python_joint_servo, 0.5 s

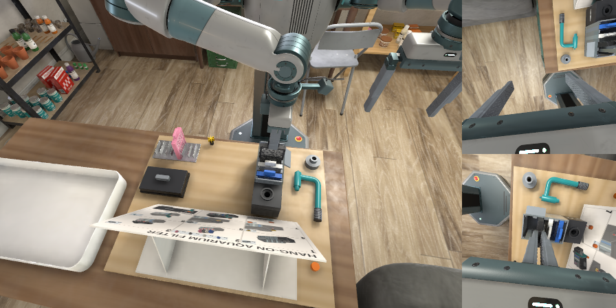R joints 109 15 -107 100 -73 77 -9, 564 -6 171, 0 -1 -100, 100 -1 0, 7. L joints 107 52 -84 116 -72 103 -114, 509 273 283, 0 0 -100, 0 -100 0, 128. Torso joints 716. Base. Camera 968 -35 696, -55 -13 -82, -16 99 -5
right.servo_j([1.911, 0.269, -1.861, 1.749, -1.280, 1.338, -0.160])
right.gripper.move(0.007)
left.servo_j([1.873, 0.911, -1.468, 2.022, -1.251, 1.791, -1.985])
left.gripper.move(0.128)
torso.move(0.716)
base.move(0.000, 0.000, 0.000)

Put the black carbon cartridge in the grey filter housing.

right.servo_j([1.845, 0.262, -1.908, 1.764, -1.358, 1.277, -0.131])
right.gripper.move(0.000)
left.servo_j([1.874, 0.911, -1.468, 2.022, -1.250, 1.791, -1.984])
